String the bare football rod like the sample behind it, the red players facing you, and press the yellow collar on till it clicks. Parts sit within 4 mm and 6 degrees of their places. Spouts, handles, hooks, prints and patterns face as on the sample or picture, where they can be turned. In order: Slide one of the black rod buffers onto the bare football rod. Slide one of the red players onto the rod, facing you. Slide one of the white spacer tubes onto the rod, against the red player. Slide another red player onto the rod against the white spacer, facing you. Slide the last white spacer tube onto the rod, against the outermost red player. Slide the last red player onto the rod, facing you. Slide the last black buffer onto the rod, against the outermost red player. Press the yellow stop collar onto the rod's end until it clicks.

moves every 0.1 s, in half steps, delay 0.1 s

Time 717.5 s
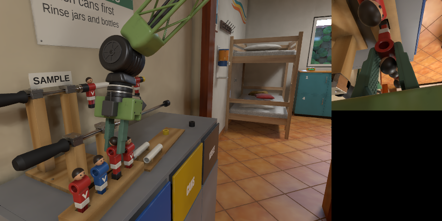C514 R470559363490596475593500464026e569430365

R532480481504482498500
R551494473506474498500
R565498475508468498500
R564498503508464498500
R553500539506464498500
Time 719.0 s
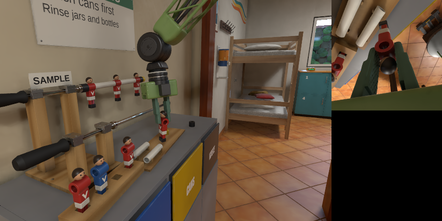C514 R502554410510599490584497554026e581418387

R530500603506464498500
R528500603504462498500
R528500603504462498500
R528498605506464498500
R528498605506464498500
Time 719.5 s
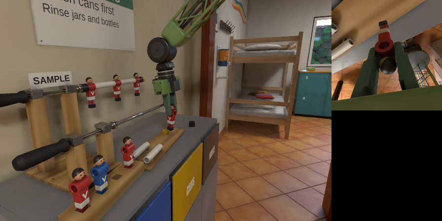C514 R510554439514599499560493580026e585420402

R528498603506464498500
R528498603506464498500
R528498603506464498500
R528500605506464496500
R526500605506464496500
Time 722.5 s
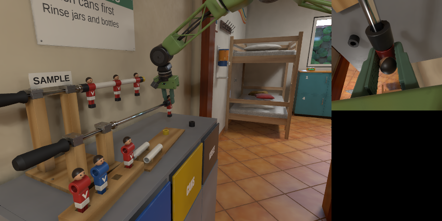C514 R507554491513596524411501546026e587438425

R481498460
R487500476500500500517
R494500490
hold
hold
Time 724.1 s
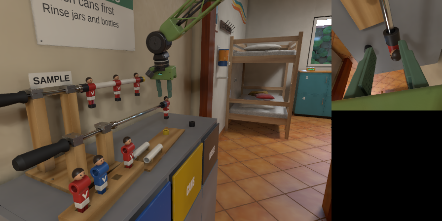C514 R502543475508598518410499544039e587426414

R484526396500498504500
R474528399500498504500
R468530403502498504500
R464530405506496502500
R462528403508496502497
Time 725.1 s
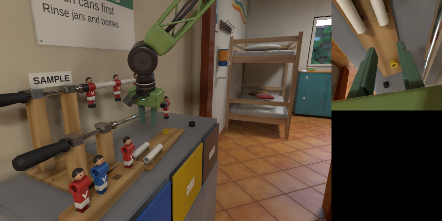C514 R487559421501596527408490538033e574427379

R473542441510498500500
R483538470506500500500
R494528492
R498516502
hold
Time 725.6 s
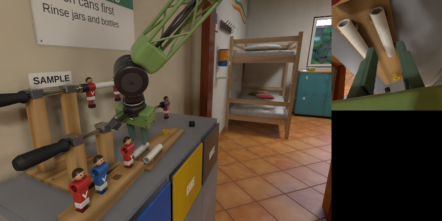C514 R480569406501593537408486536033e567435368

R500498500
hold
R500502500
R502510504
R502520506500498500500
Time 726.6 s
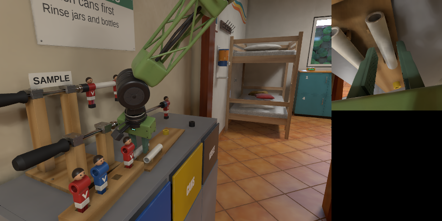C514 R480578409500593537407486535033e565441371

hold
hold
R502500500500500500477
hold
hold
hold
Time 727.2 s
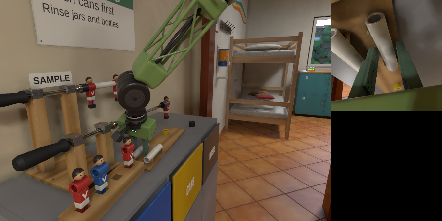C514 R481579409500593537407486535031e565442371

hold
hold
hold
hold
R502488500
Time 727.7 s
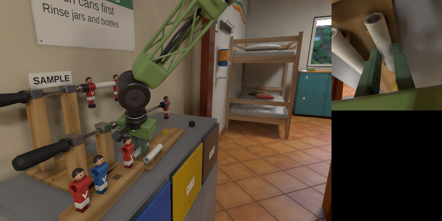C514 R481579409500593537407486535020e565442371

R508474502
R520460510
R531454523
R541464549
R546480573
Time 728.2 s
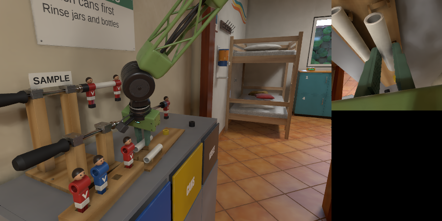C514 R484572411500593537407486535020e569434372

R548494587
R548498593
R548498595
R548502593
R548502593
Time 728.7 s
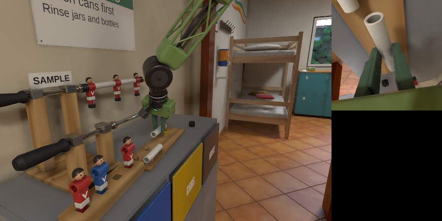C514 R497568432500593537407486535020e576427388

R548502593
R548500595
R546500593
R546500593
R548500593
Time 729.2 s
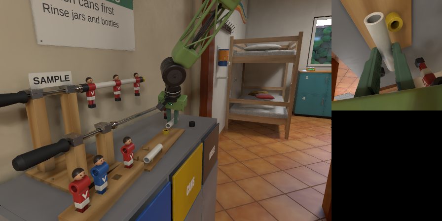C514 R511569461500593536407486535020e583426406

R548500595
R546498595
R536492593
R522482592
R496464582496506494500
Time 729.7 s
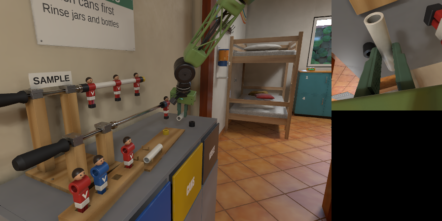C514 R523568488500593536407486535020e592426423

R474450571492512486500
R461448555492514482500
R461452543496512484500
R471466525500508492500
R480482508
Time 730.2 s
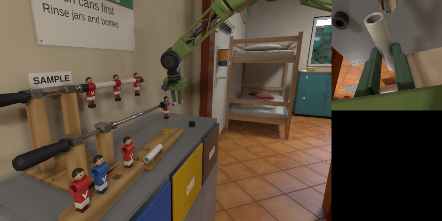C514 R517556506514594530410499544020e591437431

hold
R498498500
hold
hold
R498500490500500498500
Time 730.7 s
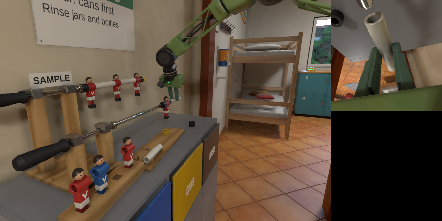C514 R515553507515594531411499545020e590439431

R494500482
R490500478
R487500476
R479500460
R471500443
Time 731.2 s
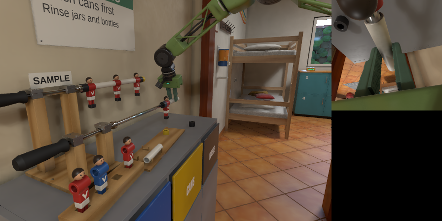C514 R513553502516594531411500545020e589438428

R466500431
R462500427
R462500427
R464500431
R475500447
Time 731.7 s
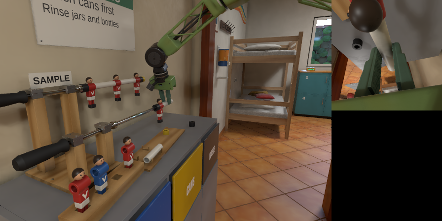C514 R503553484516594531411500545020e583437417

R483500464500500500518
R494500484
R498500496
hold
hold
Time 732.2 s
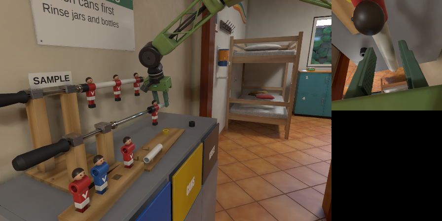C514 R499553475516594531411500545038e580437412

hold
hold
R500488500
R500474498498500500500
R496458492494500502500
R490452480490500504503
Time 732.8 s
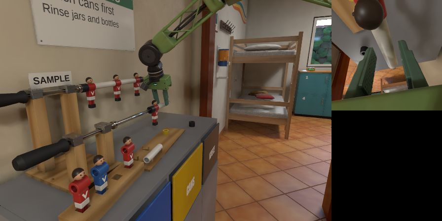C514 R499550475516594530411500545038e581436412

R481454454484498504503
R470466427480498506500
R466480407476498509500
R468490397476498509503
R470496395474498509500
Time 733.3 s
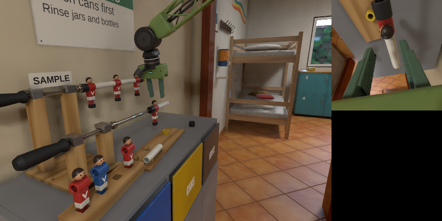C514 R493540460510598515410502544041e582429407

R470504391474498509500
R472506393474498511500
R474506391472498511500
R472504391472498513500
R472504391472498513500
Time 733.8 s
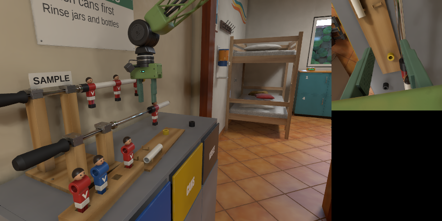C514 R485541430501600492409504541044e581425398

R472502391470498513500
R472504391470498513500
R472504393470498513500
R472502391468498515500
R472502391468498515500
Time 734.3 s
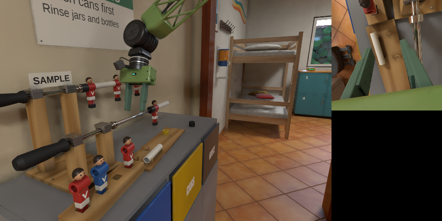C514 R477541399490593466407504538044e578424390

R470500393468500515500
R472500391466500517500
R472500391466498517500
R472500395472500515500
R474502397480500510500
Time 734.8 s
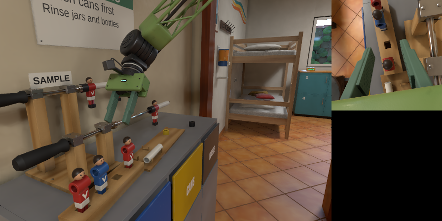C514 R469541369478577440407501536044e575427383

R476504397488500506500
R474510401
R476518411
R480524424
R489528454
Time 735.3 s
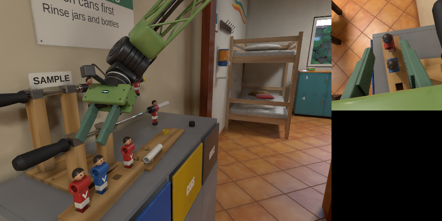C514 R462544341475570433407500536044e570430369

R496526480
R500516496
hold
R500498500
hold
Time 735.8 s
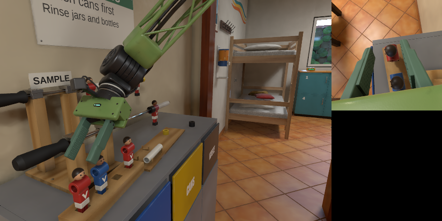C514 R461549335474569433407500536044e567434365

hold
hold
R498510498
R498522496
R496534494
R496540494
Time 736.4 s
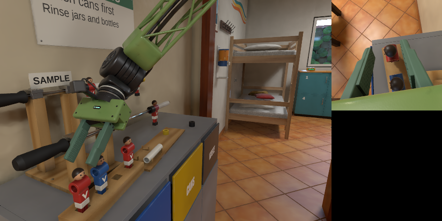C514 R460550335474569433407500536044e567436365

R496544492500498500500
R496542492
R496530494
R498522496
R500512498
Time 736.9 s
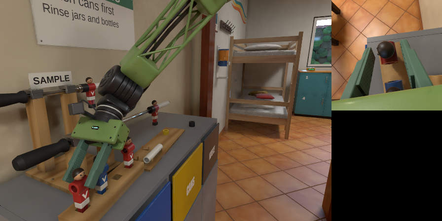C514 R459561333475569432406500535044e563443364

hold
hold
R500498500500500500470
R500500500
hold
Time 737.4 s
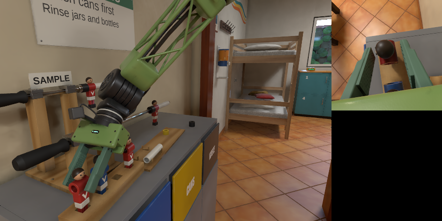C514 R459563332475569432406500535043e563444364

hold
hold
hold
hold
hold
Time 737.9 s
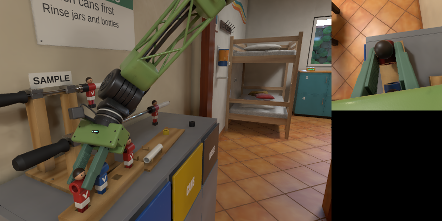C514 R459563332475569432406500535026e563444364

R500486500
R500472500
R500456500
R504450502
R522450506
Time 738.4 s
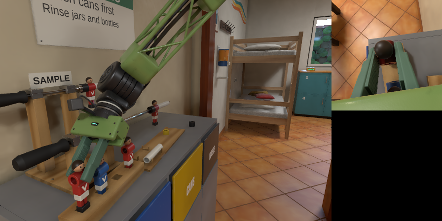C514 R459559332475569432406500535026e564441364

R542452511
R563454523500500498500
R575456538500498496500
R569466564498496496500
R556484587498496496500
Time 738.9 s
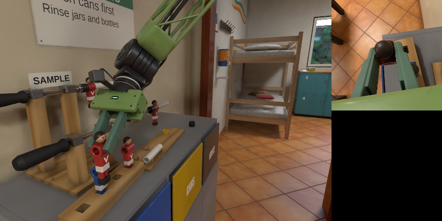C514 R472544337475569432406501535026e573423367

R542500597498498496500
R536502599498498496500
R534504601498498496500
R532506603498498496500
R532506603
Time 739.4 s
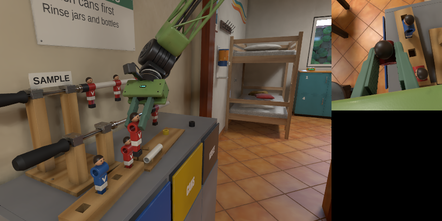C514 R483542361479569431406504533026e579420384

R532506601500500498500
R534504601500500498500
R532504601
R532506601500500498500
R530506601
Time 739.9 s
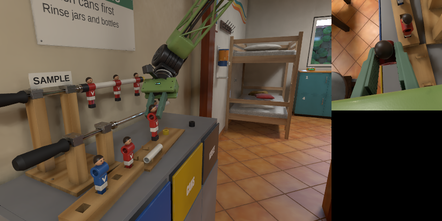C514 R494544392480569430406506532026e584422403

R532506601
R532506601500502500500
R532504601500504500500
R530504601
R530504601502502500500
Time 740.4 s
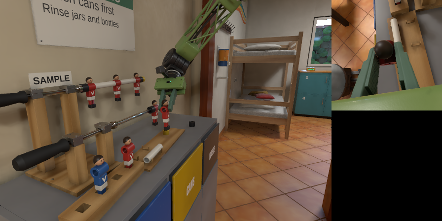C514 R502545418480569430406507534026e591426421

R530506601502504502500
R530506601500504502500
R530506601500504502500
R530504601502504502500
R532504601502506502500
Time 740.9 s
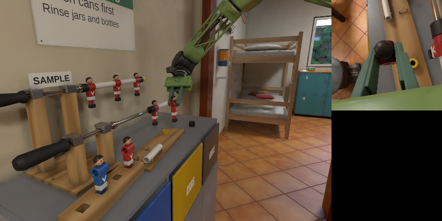C514 R511547449477569431407506537026e598432437

R530506603502506504500
R526506601502506504500
R514508600502506504500
R496514596502506504500
R468520583502506504500
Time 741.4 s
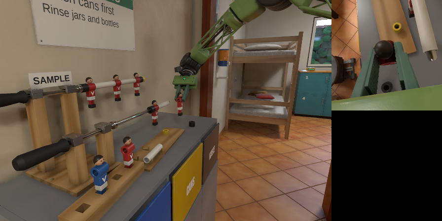C514 R518548477471569434409502542026e606441453

R449520561
R453516537502504502500
R466512521
R484502506
R494502500500500500500
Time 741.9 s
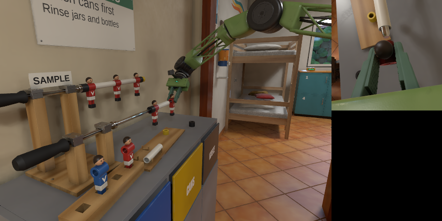C514 R509552492468570436411500545026e604460460

hold
hold
R498502492502500496500
R496502484504500492500
R492502480504500494500
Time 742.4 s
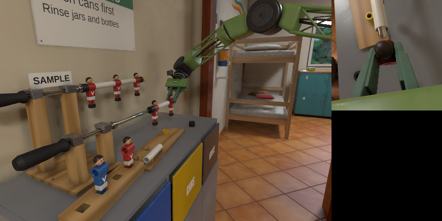C514 R508553492468570436411501545026e603460459

R489502476
R481500462
R475500451
R477502457
R485500470500500500517
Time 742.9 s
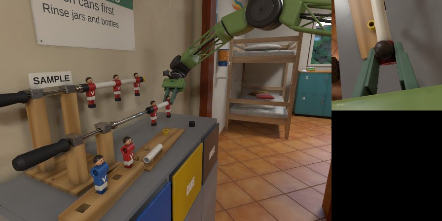C514 R503553483470572438411502545026e599456454

R492500484
hold
hold
hold
hold
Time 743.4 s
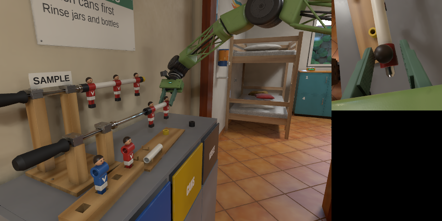C514 R501553479470572438411502545043e598455451

R500486502
R502470504
R502452506
R502444502500498500500
R502458484498496500500
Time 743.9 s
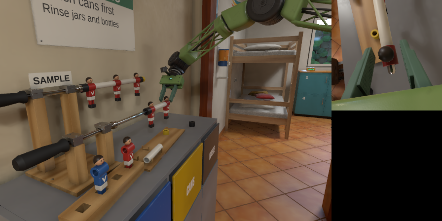C514 R501547480470572438411502545043e599451451

R499478462498496500500
R497500434498496502500
R494510410500496502497
R494512396500496502500
R496514394498496500500
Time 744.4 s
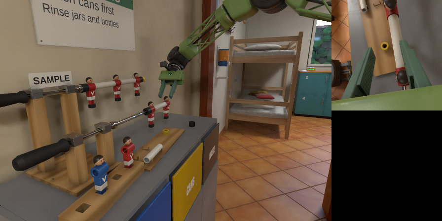C514 R501542466472571436409502542040e598441443

R496516394498496500500
R496518394500496502500
R492518392500496502500
R490522394498496500500
R486530398498496500500
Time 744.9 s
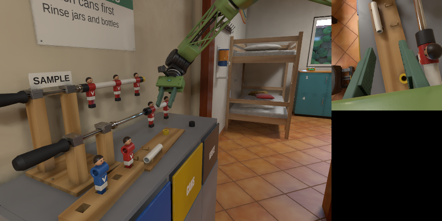C514 R500546439473570435408500539040e593431428

R482532400498496502500
R480538404500496502500
R476548409
R476552419500498500500
R480554432
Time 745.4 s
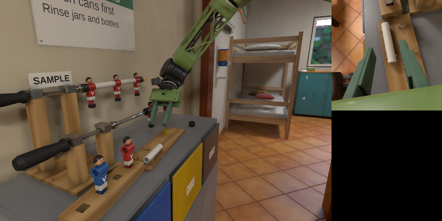C514 R494557409474570433407500536040e584432414

R487546458
R494532478
R500516494
hold
hold
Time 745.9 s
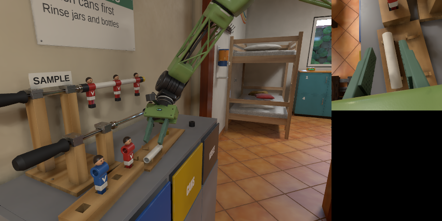C514 R491567398475570433406500535040e578438409

R498510498
R496522496
R496534494
R496538492500502500500
R498536492
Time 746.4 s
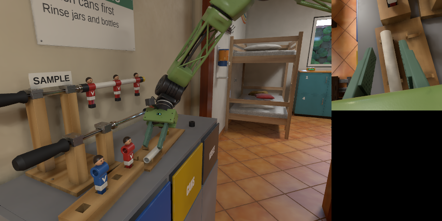C514 R491572398475570433406500535040e577441409

R498528494
R498512496
hold
R500500500
R500500500500500500470
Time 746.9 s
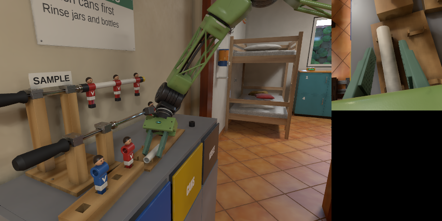C514 R490578396474570433407500536040e575445408

R500500500
hold
hold
hold
hold
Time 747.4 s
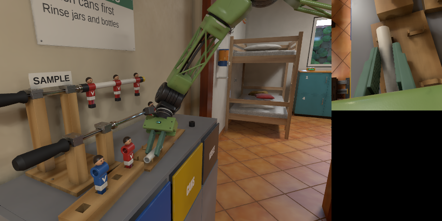C514 R490578396474569433407500536021e575445409

hold
hold
R500488500
R500476504
R506470516
